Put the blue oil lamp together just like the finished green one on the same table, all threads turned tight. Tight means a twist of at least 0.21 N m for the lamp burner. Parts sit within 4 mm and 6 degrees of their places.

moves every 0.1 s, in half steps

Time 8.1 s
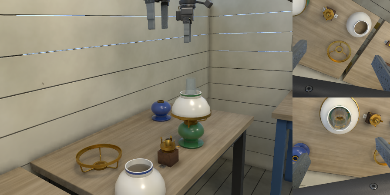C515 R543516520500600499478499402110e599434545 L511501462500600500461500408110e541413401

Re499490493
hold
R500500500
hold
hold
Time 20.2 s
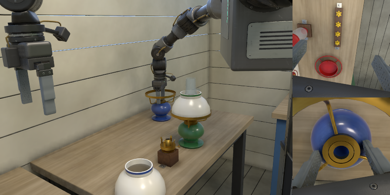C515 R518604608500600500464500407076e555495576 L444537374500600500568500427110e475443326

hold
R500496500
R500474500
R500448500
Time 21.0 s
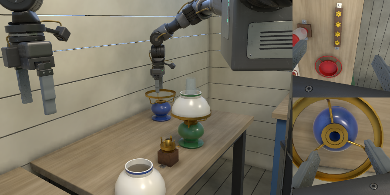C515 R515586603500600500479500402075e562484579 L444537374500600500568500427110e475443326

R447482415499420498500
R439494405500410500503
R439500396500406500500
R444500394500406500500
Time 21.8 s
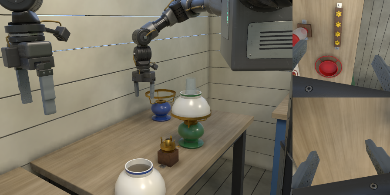C515 R495585561501600501588500453078e545481574 L444537374500600500568500427110e475443326

R485506384498406501500
R495506383498408501500
R502504384500408500500
R506504382500406500500e448514469 Le500498500
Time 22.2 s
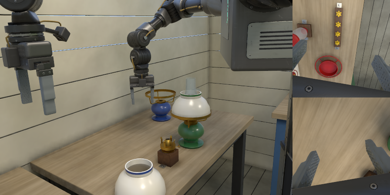C515 R494586538500600501599500517078e534481568 L444537374500600500568500427110e475443326

R515506382500406500500
R524506386499406498500
R534506388499406498500
R539504389497408499500
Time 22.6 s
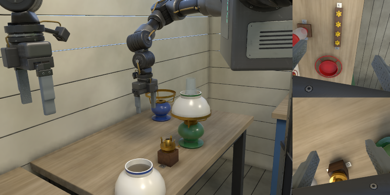C515 R499587515500600501567499574078e523484560 L444537374500600500568500427110e475442326

R545504391498406501500e439508444
R550504393500404500500e433512431
R555504397500408500500e432514422
R558508400499408498500
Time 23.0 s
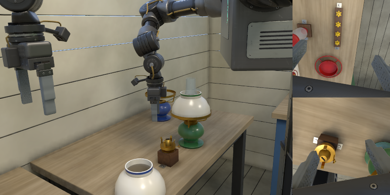C515 R508588493500600500507500600078e510486547 L444537374500600500568500427110e475442326

R557520410499408498500
R551536424500412500500
R534546453500438500500
R516546478500466500500
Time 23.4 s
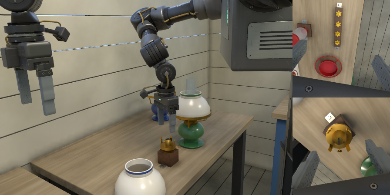C515 R517595480500600501456499590078e501495531 L444537373500600500568500427110e475442326

R504532495
hold
R500502500498500501500
R500498500
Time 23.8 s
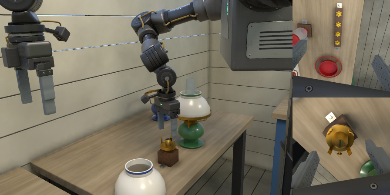C515 R517598480500600500453500588078e501499531 L444537374500600500568500427110e475442326

hold
hold
hold
R502520499
R501542497502498499500
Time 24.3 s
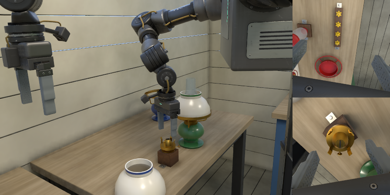C515 R517598480500600500453500588078e502500531 L444537374500600500568500427110e475442326

R501558497e508542494
R499558498e511540499
R500548500e516540505
R503534501e516534510
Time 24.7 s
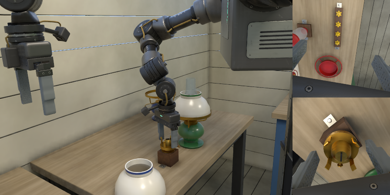C515 R517610479500600501452500588078e504509530 L444537374500600500568500427110e475442326

R503516501
R500506500
hold
R500500500500500500460
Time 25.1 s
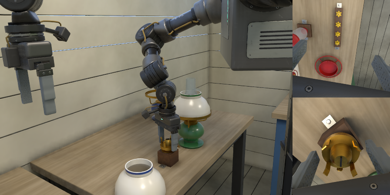C515 R517613479500600501452499588078e505511531 L444537374500600500568500427110e475442326

R500500500500500500460
R500500500500500500460
R500500500498500501460
R500500500500500500460
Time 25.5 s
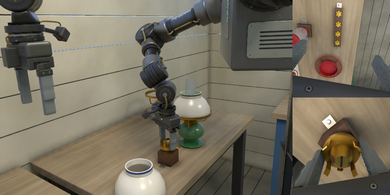C515 R517613479500600500452500588059e505511531 L444537374500600500568500427110e475442326

R502500499500500500490
R502500499500500500490
R500500500500500500490
hold
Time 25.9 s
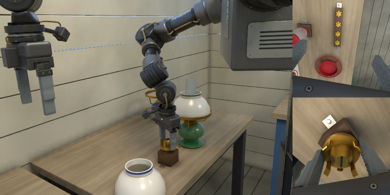C515 R517613479500600501452499588059e505511531 L444537374500600500568500427110e475442326

hold
hold
hold
R500476500
R500448500
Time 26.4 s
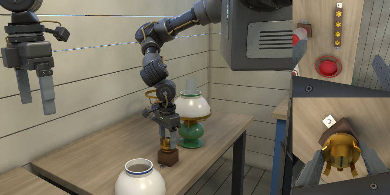C515 R517610479500600501452499588059e505511531 L444537374500600500568500427110e475442326

R500418500
R498402505
R483404524499496498500
R470422547499490498500
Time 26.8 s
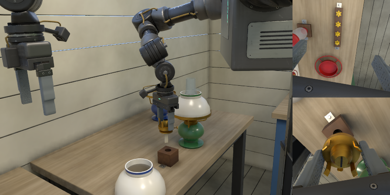C515 R515592482500600500451500587059e502496534 L444537373500600500568500427110e475442326

R455448573500488500500e536430574
R445468590500488500500e552446581
R443478598500488500500e560456579
R447480598500488500500
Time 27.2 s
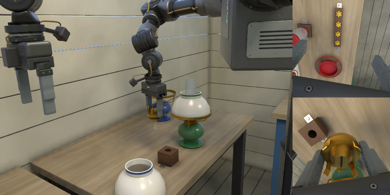C515 R506586497501600500444500583059e511485549 L444537374500600500568500427110e475442326

R451478600501488502500
R456478602501488502500
R464478604500486500500
R471478608500486500500
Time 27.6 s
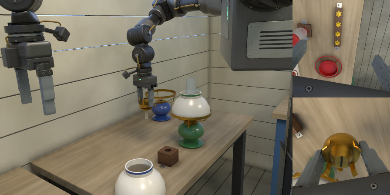C515 R497581521500600500436500577059e524479562 L444537374500600500568500427110e475442326

R476478610500488500500e553472538
R482478609500488500500e555476537
R488476610503486501500e561492538
R497476612503486501500e561500534
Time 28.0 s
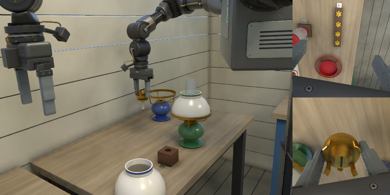C515 R493576543500600500429500571059e536475570 L444537374500600500568500427110e474442326

R506476610502488499500
R513476611500488500500
R521478609500488500500
R527478608501488502500
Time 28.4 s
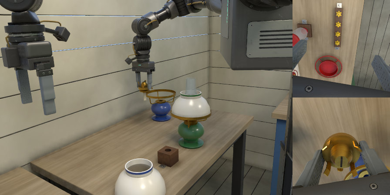C515 R497572566500600500423500564059e548474575 L444537374500600500568500427110e474442326

R534480609502488499500
R539482606502488499500
R545486603500486500500
R549492598501486502500
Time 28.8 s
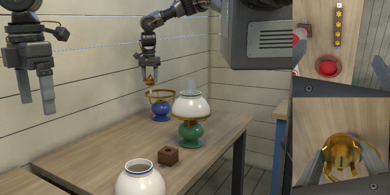C515 R505569587500600500418500557059e558473578 L444537374500600500568500427110e474442326

R556496599502488499500
R558500594502488499500
R549516581500490500500
R538532564500492500500
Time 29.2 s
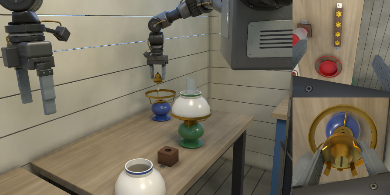C515 R516571605500600499414500550059e565475580 L444537374500600500568500427110e474442326

R524544537502496499500
R509542513
R501526502
R499508498
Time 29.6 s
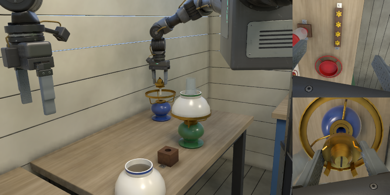C515 R518578608501600500413500549059e564479580 L444537374500600500568500427110e474442326

hold
hold
hold
R500516500500496500500
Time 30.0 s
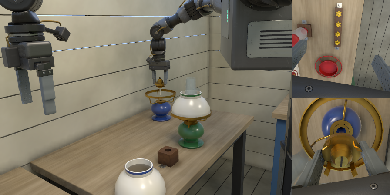C515 R518578608500600500413500549059e564479580 L444537374500600500568500427110e474442326

R502536499500492500500
R501552497500490500500
R499556498498490501500
R500556500498490501500
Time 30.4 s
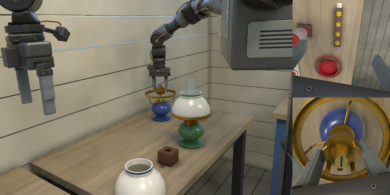C515 R518587608500600500410501544059e561483579 L444537374500600500568500427110e474442326

R500550500501492502500
R502536499
R502524499
R500516500
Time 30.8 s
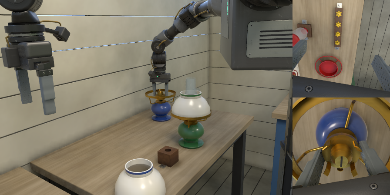C515 R518596608500600500409500541059e558488578 L444537374500600500568500427110e474442326

R499514498500506500500
R500508500500544500500
R500502500500584500500
R500502500500610500500
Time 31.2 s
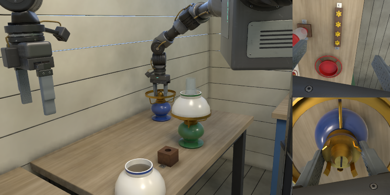C515 R518597608500600500424500564059e558490578 L444537374500600500568500427110e474442326

R500502500500614500500
R500502500500616500500
R502502499500616500500
R502502499500616500500
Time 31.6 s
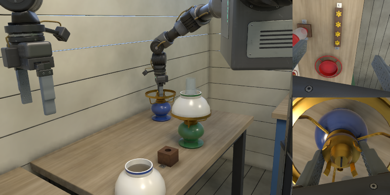C515 R518597608500600500503500600059e559493578 L444537374500600500568500427110e474442326

R502502499500616500500
R502502499500616500500
R502502499500614500500
R501502497500614500500
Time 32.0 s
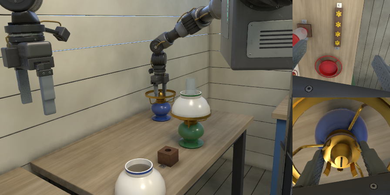C515 R518597608500600500574500567059e560495577 L444537374500600500568500427110e474442326

R501502497500614500500
R501502497500616500500
R501502497500616500500e500506500
R501500497500614500500
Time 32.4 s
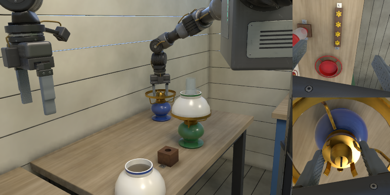C515 R518598608500600500600500494059e561498577 L444537374500600500568500427110e474442326

R499500498500614500500
R499500498500616500500
R499500498500616500500
R499500498500616500500
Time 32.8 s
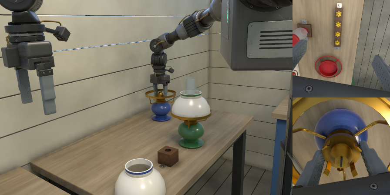C515 R518598608501600500565500424059e562500577 L444537374500600500568500427110e475442326

R499500498501614502500
R499500498501614502500
R499500498500614500500
R499500498500614500500
